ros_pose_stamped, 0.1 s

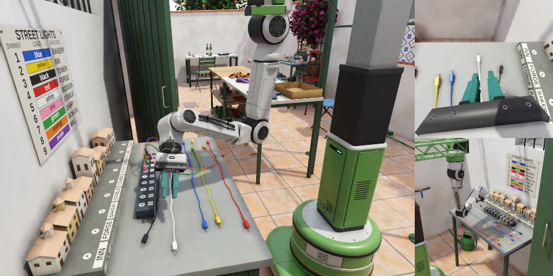R 715 264 113, 11 66 -74, 97 8 22, 21. Base. Camera 681 929 562, -12 -92 -38, -99 15 -3
pose: {position: {x: 0.7149, y: 0.2642, z: 0.1132}, orientation: {x: -0.604, y: -0.711, z: -0.310, w: 0.186}}
gripper: {position: 0.0208}
base: {forward: 0.0000, left: 0.0000, turn_left: 0.000}

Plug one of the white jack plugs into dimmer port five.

pose: {position: {x: 0.7121, y: 0.2910, z: 0.0800}, orientation: {x: -0.613, y: -0.663, z: -0.323, w: 0.286}}
base: {forward: 0.0002, left: 0.0002, turn_left: 0.000}
